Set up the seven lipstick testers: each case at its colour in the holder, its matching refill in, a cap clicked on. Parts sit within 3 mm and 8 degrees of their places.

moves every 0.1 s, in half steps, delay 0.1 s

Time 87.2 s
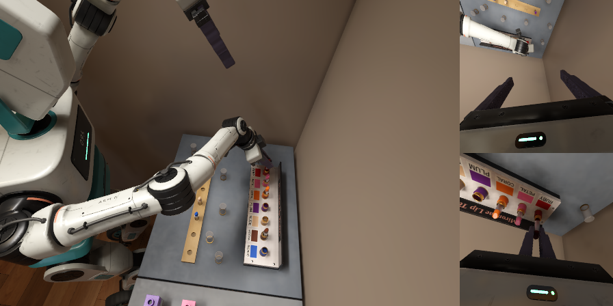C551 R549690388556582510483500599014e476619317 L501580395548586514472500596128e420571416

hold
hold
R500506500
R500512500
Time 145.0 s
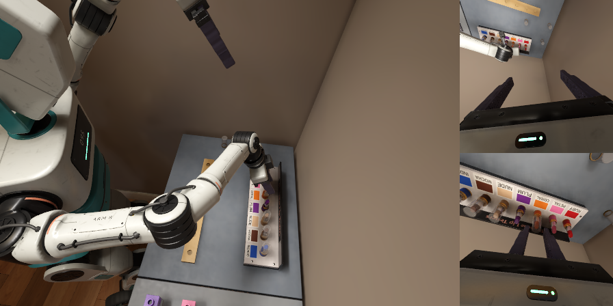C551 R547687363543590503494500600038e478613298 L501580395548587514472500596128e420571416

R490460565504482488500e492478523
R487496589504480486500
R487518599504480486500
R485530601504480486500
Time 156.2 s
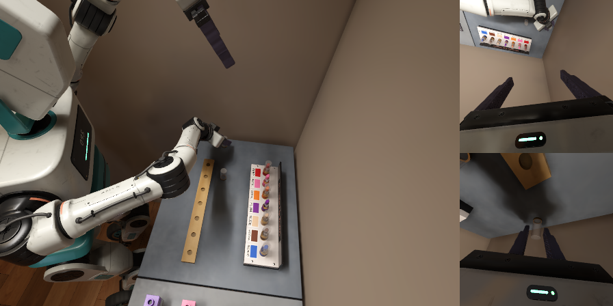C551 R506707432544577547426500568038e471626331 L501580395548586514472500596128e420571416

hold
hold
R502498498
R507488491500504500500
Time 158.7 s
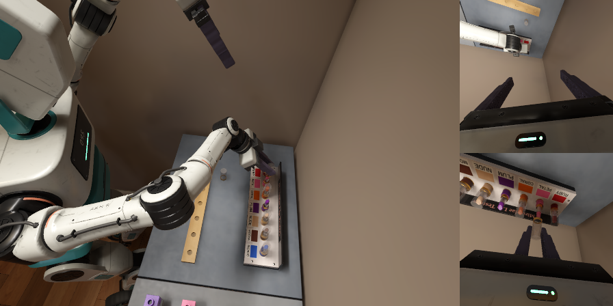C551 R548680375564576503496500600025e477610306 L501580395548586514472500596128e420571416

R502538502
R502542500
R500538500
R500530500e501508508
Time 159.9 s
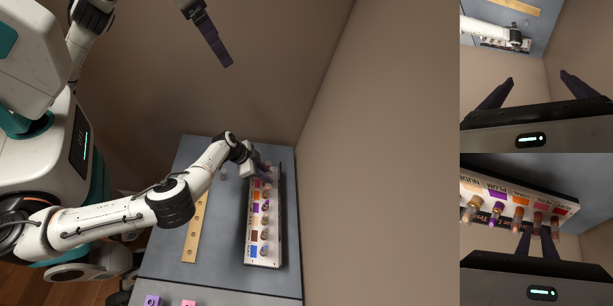C551 R548694376566575503496500600025e478617309 L500579395549586514472500596128e420570416

R498504500
R496492499
R496490499
hold
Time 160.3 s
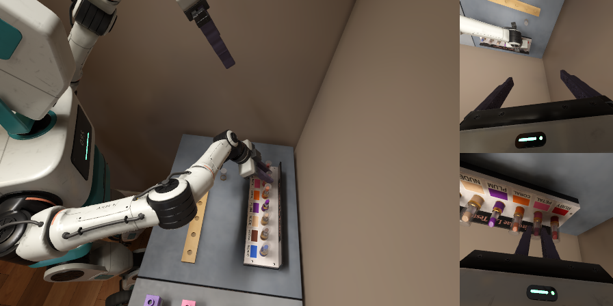C551 R548694375565576502496500600024e478616309 L501580395548587514472500596128e420571416

hold
hold
R498504502
R498510502500500502514
R498510500
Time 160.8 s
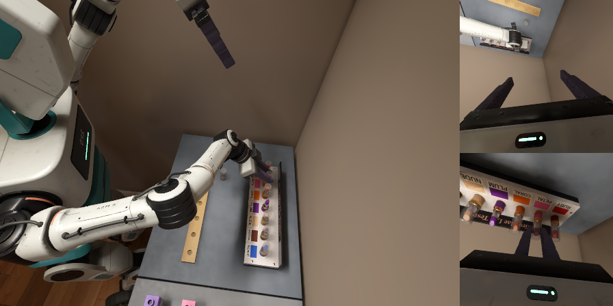C551 R548693375565576502496500600024e477616309 L501580395548586514472500596128e420571416

hold
hold
R500496500
R500474500500500502500
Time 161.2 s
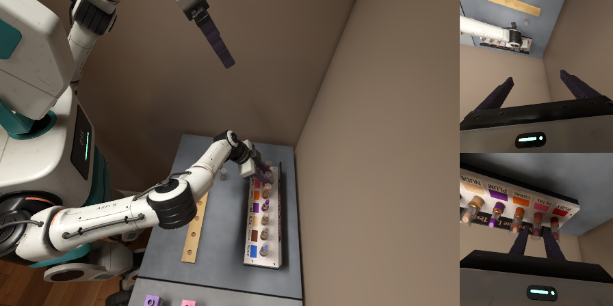C551 R548694375564577502496500600038e478616309 L501580395548586514472500596128e420571416

R498448500501500506500
R492420501500500510500
R481412505498500512500
R454444513498500512500
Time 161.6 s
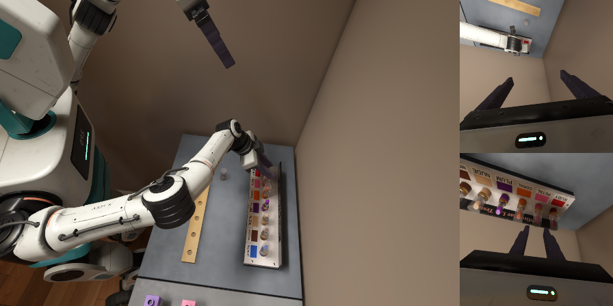C551 R547681376560580503496500600038e477611307 L501580395548587514472500596128e420571416

R426490521500500512500
R411530525500500512500
R409552525498500514500
R407560524498500514500
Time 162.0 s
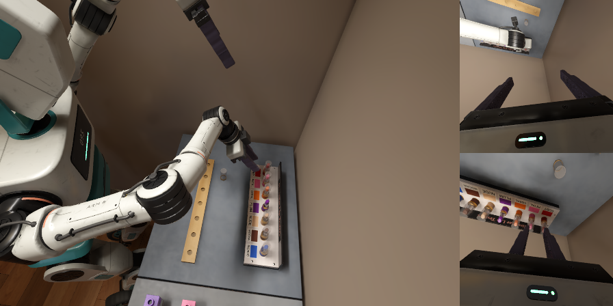C551 R530681380552585502496500600038e475606308 L501580395548587514472500596128e420571416

R409560525500500512500
R418558524500500512500
R430552520498500512500
R452542513499500508500
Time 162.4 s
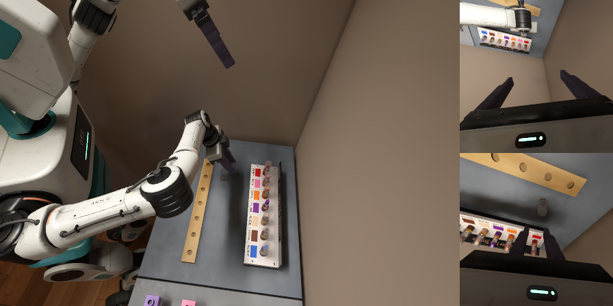C551 R512693385544590502496500600038e475610312 L501580395548586514472500596128e420571416

R475528506
R492514501
R498504500
hold
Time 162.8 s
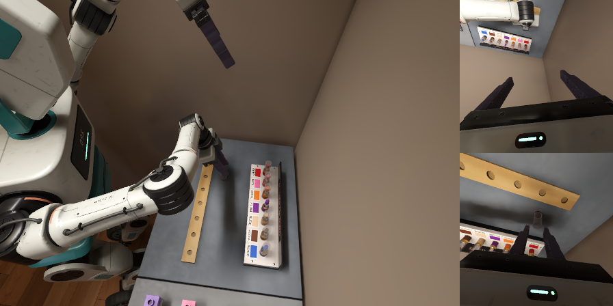C551 R507699387542591501496500600038e475613315 L501580395548586514472500596128e420571416

hold
R502522500
R502542500e501518508
R500544502e500520510
R500534500e501516506
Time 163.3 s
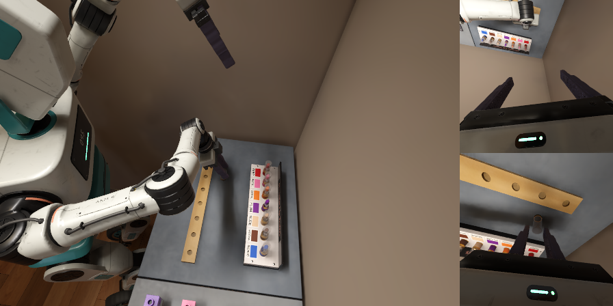C551 R507704387542591501496500600038e476615316 L501580395548587514472500596128e420571416

R500520500
hold
R500500500
R500500500500500500462
hold
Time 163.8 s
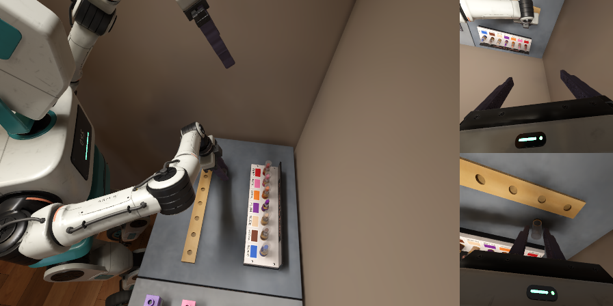C551 R507708387542591501496500600038e476617317 L501580395548586514472500596128e420571416

hold
hold
R500496498
R507486493
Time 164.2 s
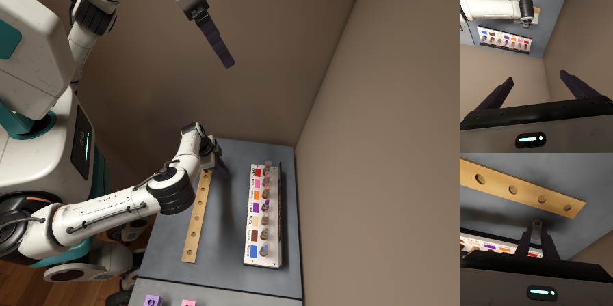C551 R507708387542591502496500600025e476617317 L501580395548586514472500596128e420571416

R517472484
R536458465
R554446448
R562444437
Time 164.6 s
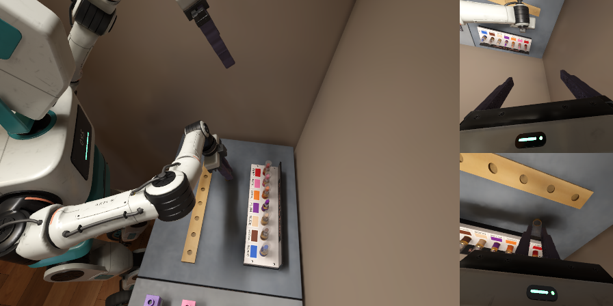C551 R513701381543590502496500600025e476614312 L501580395548586514472500596128e420571416

R564444435
R566446435
R568446435
R567450433
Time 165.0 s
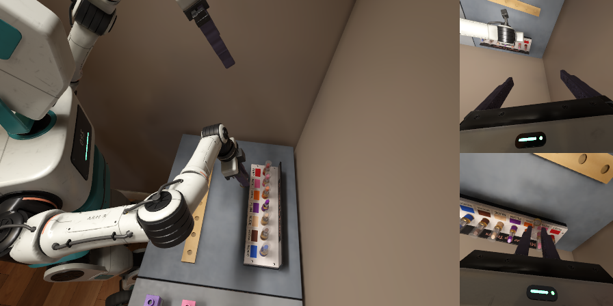C551 R527689367542591502496500600025e477609298 L501580395548586514472500596128e420571416

R567454433
R564464437
R559476444
R538496463
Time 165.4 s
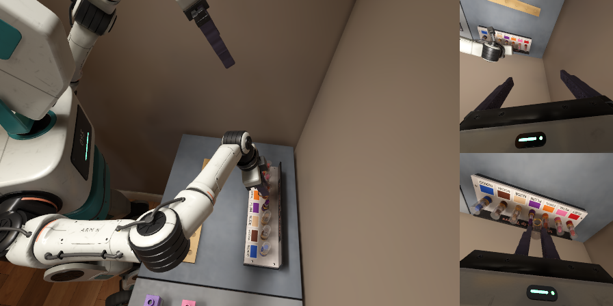C551 R541679353542591502496500600025e477607288 L501580395548586514472500596128e420571416

R517514482
R505514495
hold
hold
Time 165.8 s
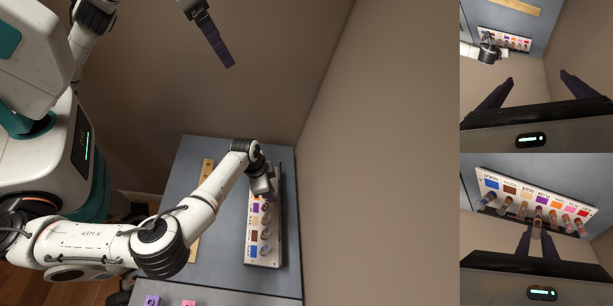C551 R545681349542591501496500600025e477609285 L501580395548586514472500596128e420571416

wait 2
R502512502
R502524502
R502538502
R502544502e503512507
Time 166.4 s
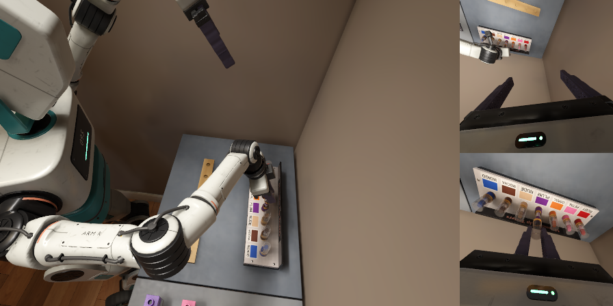C551 R545684349542591501496500600025e477610286 L501580395548586514472500596128e420571416

R500540500
R500528500
R500526498
R500530500
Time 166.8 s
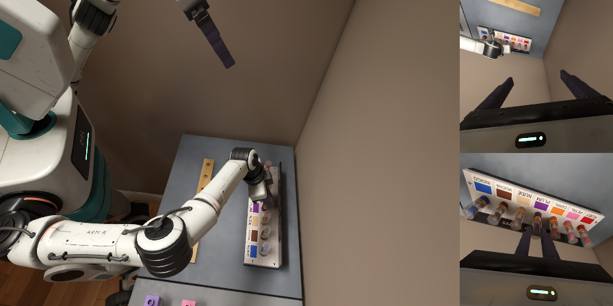C551 R545691350542591501496500600025e478613287 L501580395548587514472500596128e420571416

R500536500
R500546498
R500534498
R496534497
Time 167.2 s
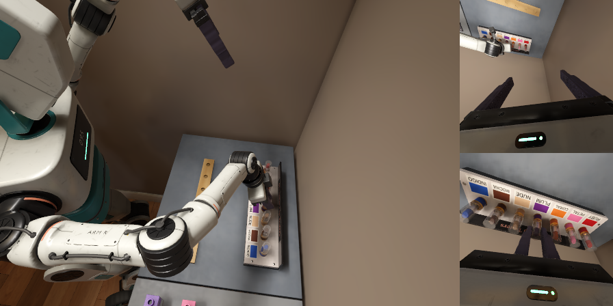C551 R546695350544590502496500600025e478615287 L500580395548586514472500596128e420571416

R496526497
R496514497
R496502497
R496492497
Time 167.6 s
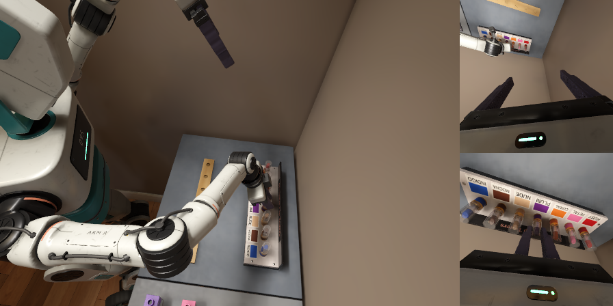C551 R546695350544590502496500600024e478614287 L500580395548586514472500596128e420571416

hold
R498492502
hold
hold
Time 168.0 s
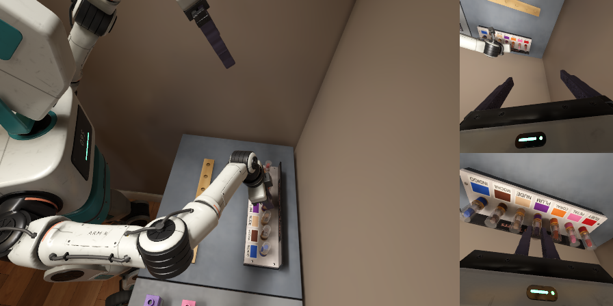C551 R546694349543590502496500600024e478614287 L501580395548587514472500596128e420571416

R496504499
R496510499502500502514
hold
hold
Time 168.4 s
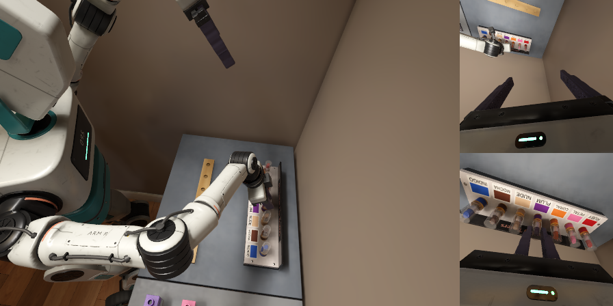C551 R546695349543590502496500600024e478614286 L501580395548586514472500596128e420571416

hold
hold
hold
R500500500
hold
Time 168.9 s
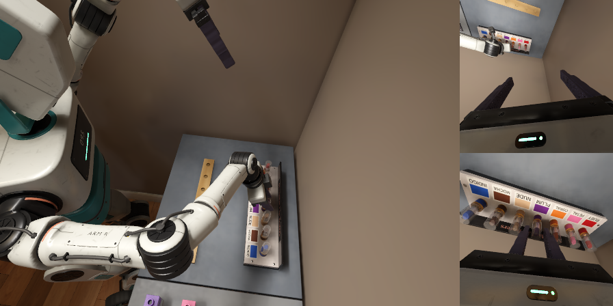C551 R545695349542591502496500600038e478615286 L501580395548586514472500596128e420571416

R500498500
R498480500
R492458501
R474438500
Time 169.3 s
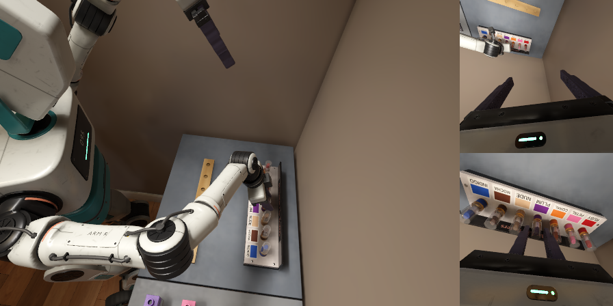C551 R545693349542591502496500600038e478614286 L501580395548587514472500596128e420571416

R454430497500500500532
R438440497
R434462496
R450478497
